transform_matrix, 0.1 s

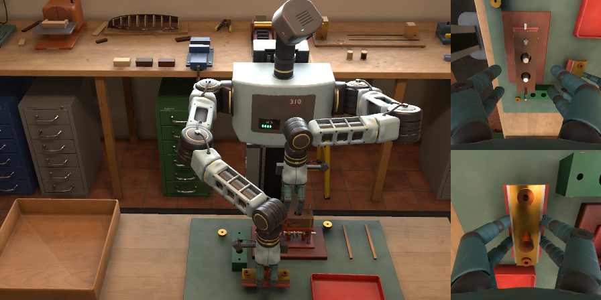R 574 -62 919, 0 0 -100, -100 -1 0, 36, tips 19 -26 130, 19 27 131, -19 27 131, -19 -26 131. L 413 13 1053, 0 1 -100, 100 0 0, 67, tips 19 42 131, 19 -42 131, -19 -42 131, -19 42 131. Base. Camera 1526 -147 2026, -81 -2 -59, -2 100 0
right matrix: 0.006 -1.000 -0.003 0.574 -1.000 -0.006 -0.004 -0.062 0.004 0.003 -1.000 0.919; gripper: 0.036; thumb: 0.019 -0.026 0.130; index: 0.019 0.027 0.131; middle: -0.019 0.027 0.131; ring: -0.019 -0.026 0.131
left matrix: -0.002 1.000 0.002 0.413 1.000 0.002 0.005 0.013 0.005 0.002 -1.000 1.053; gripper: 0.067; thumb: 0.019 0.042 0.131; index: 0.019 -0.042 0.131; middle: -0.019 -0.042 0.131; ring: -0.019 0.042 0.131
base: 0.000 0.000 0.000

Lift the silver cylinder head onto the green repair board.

right matrix: 0.006 -1.000 -0.003 0.574 -1.000 -0.006 -0.004 -0.062 0.004 0.003 -1.000 0.918; gripper: 0.021; thumb: 0.019 -0.009 0.125; index: 0.019 0.002 0.122; middle: -0.019 0.000 0.121; ring: -0.019 0.000 0.122
left matrix: -0.002 1.000 0.002 0.413 1.000 0.002 0.006 0.013 0.006 0.002 -1.000 1.052; gripper: 0.068
